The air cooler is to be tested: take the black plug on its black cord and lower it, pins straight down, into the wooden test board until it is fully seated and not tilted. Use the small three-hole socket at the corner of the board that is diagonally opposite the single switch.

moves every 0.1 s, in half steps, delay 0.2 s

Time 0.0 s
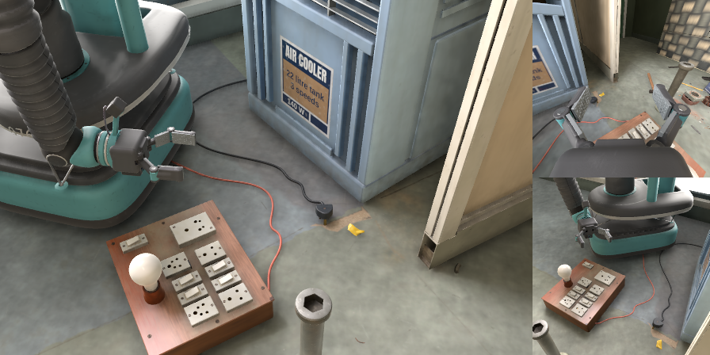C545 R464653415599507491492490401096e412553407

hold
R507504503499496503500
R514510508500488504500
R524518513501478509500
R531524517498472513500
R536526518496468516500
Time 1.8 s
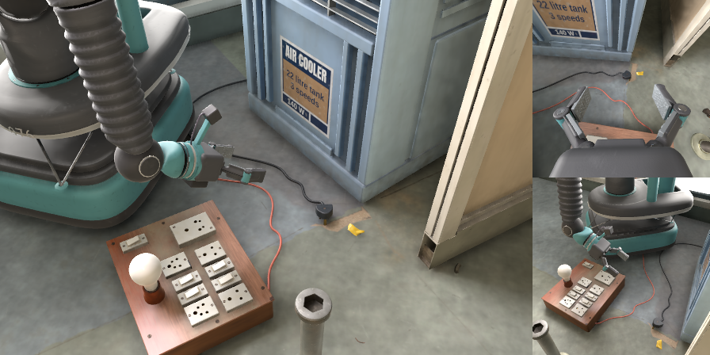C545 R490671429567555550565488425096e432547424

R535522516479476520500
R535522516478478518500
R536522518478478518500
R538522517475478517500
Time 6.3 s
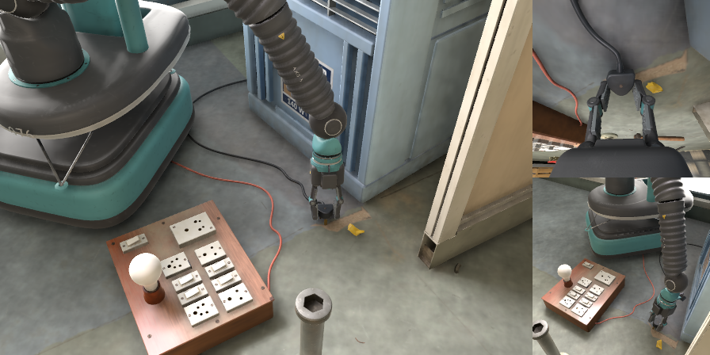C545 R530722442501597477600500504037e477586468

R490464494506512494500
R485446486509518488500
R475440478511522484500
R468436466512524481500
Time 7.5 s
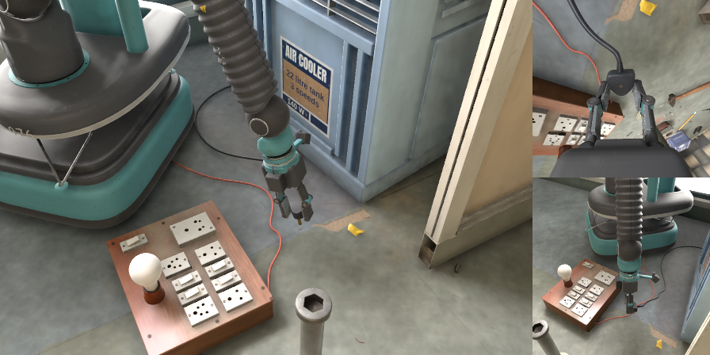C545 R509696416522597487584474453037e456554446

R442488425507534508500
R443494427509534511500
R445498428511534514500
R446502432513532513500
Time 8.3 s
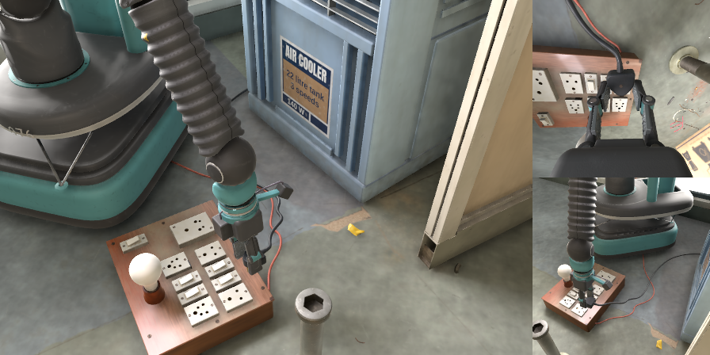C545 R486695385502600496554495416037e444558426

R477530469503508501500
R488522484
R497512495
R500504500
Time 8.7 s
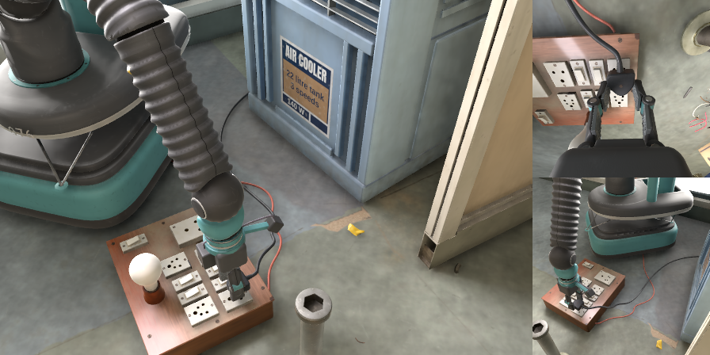C545 R480700378500600500547500412037e442563421

hold
hold
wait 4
R495500503500504500500
R491502505500506500500
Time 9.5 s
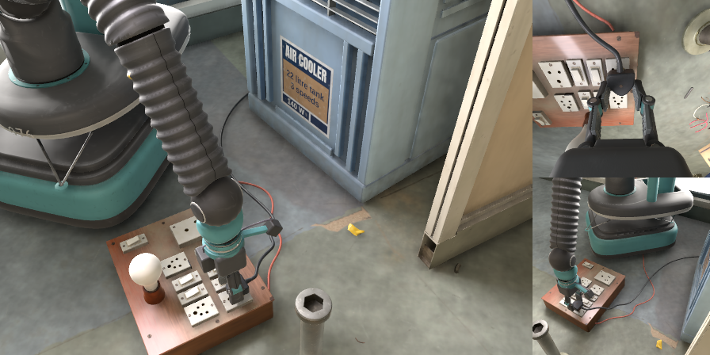C545 R480701378500600500547500412037e442565420

R493504504
R498506501
R500508500
R500508500
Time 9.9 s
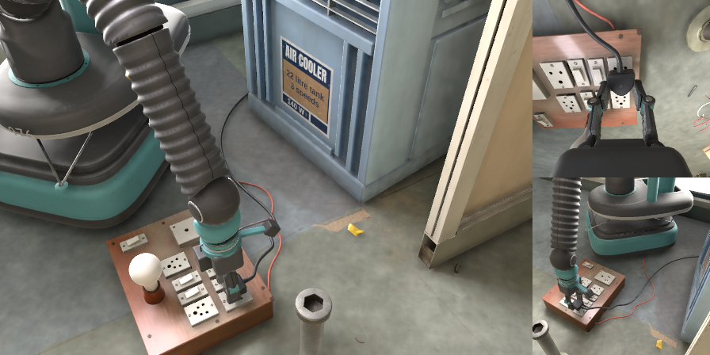C545 R479702379500600500545500411037e442565420

R500508500
R500506500
R500504500
hold
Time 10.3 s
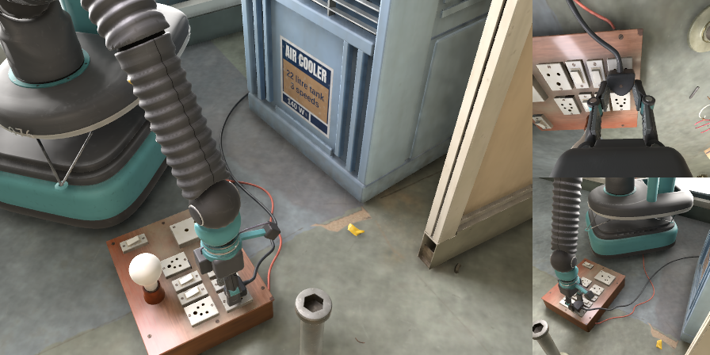C545 R479704379500600500545500411037e442566419

hold
R500498500500502500500
hold
hold
R500508500
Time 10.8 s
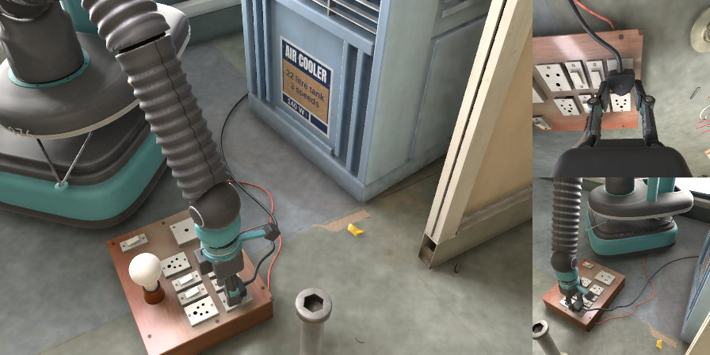C545 R479704379500600500544500410037e442566419

R500516500
R500520500
R500520500
R500524500
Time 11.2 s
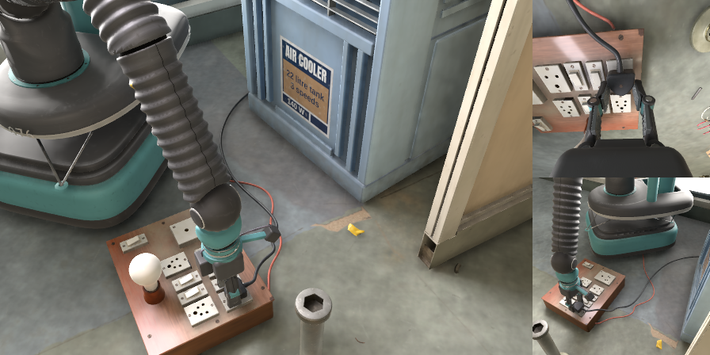C545 R479706379500600500545500411037e443568419

R500526500
R500530500
R500532500
R500530500
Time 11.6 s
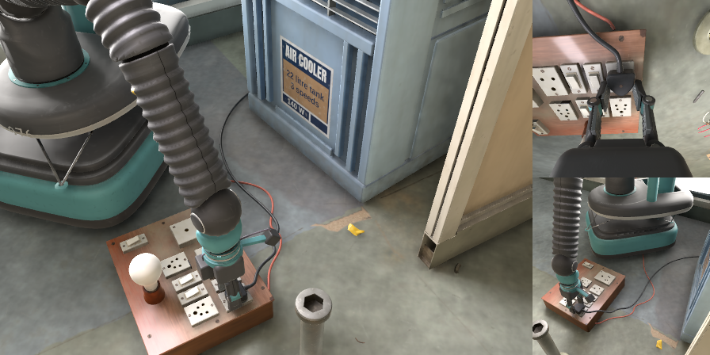C545 R479709379500600500545500411037e443570418

hold
R500520500
R500508500
R500502500
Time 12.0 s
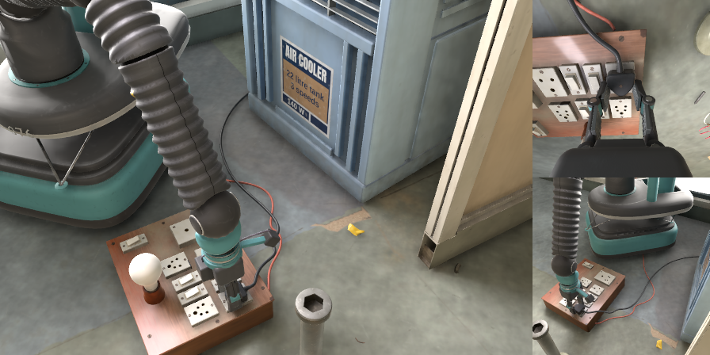C545 R479709379501600501545500411037e443570418

R500498500
R500496500
hold
hold
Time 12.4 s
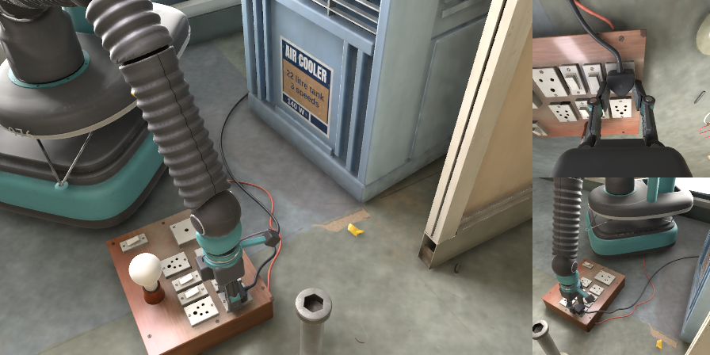C545 R479709379500600500545500411037e443570418

R500498500500500500510
R500500500500500500508
hold
R500498500
hold
R500496500
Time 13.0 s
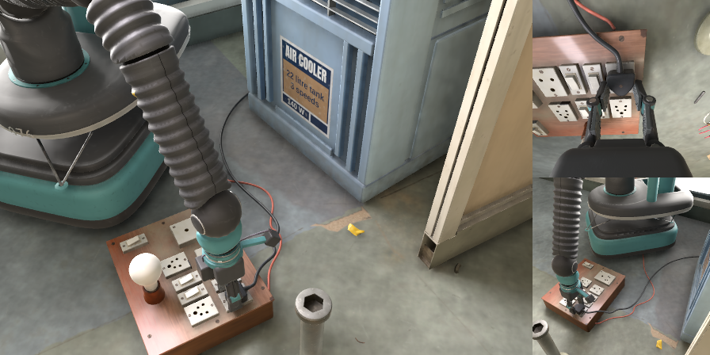C545 R479709379500600500545500411047e443570418

R500488500
R500478500
R499460505497500499500
R497442511496500498525
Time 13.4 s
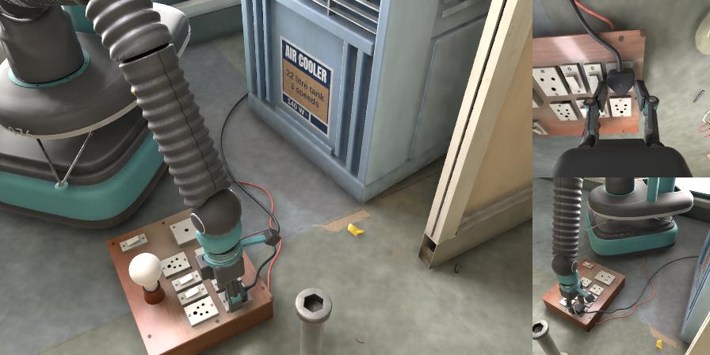C545 R479708379500600500545500411045e443569419

R499424517489500490500
R495420524484500484500
R494426529483500482500
R492438530486500485500
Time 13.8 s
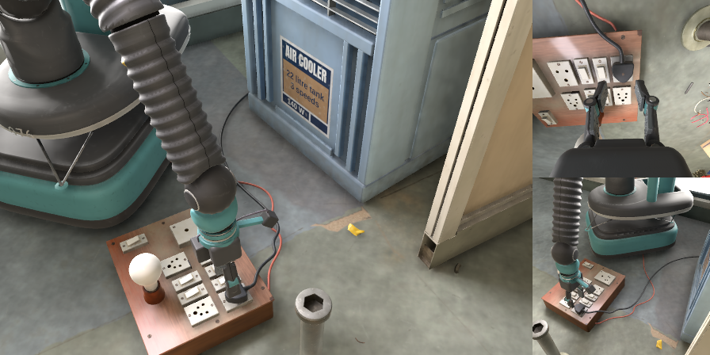C545 R479696381503600496545495411045e440558423

R495456526492500491500
R495472519495500496500
R497488511
hold
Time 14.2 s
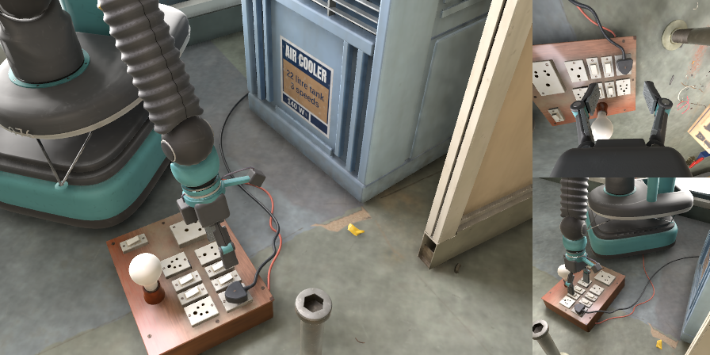C545 R477682388515598485543480412070e434541432

hold
hold
hold
hold
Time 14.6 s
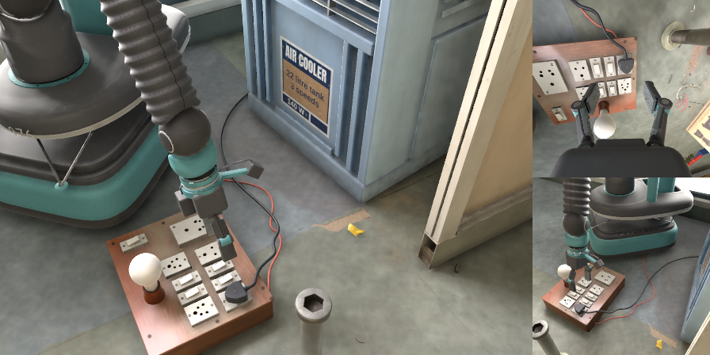C545 R477681389515598485543480412070e434541432

hold
hold
hold
hold
